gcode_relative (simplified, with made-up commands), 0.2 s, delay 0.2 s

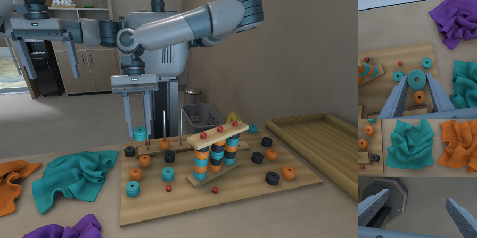R 434 -358 312, 0 0 -100, 0 -100 0, 128. L 614 -75 185, 41 5 -91, 13 -99 0, 41. Base. Camera 1102 -14 495, -87 10 -48, 11 99 2

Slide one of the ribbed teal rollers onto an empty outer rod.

T1 G91 G1 X-0.3 Y0.0 Z0.0
T2 G91 G1 X-38.5 Y3.3 Z3.7 A0.0 B0.0 C0.0 S31.2
